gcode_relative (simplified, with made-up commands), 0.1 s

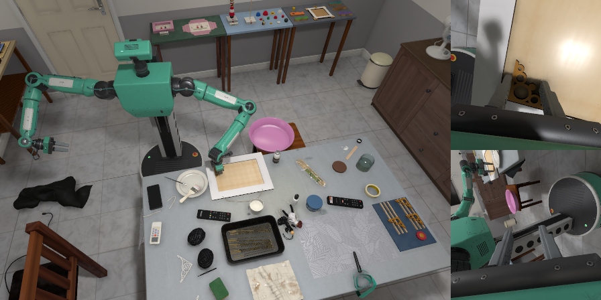R 319 -519 210, -11 88 -47, 5 -46 -88, 42. L 419 423 22, -15 11 -98, 97 19 -13, 46. Base. Camera 1423 409 1545, -61 3 -80, 6 100 -1

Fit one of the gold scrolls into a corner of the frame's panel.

G4 P0
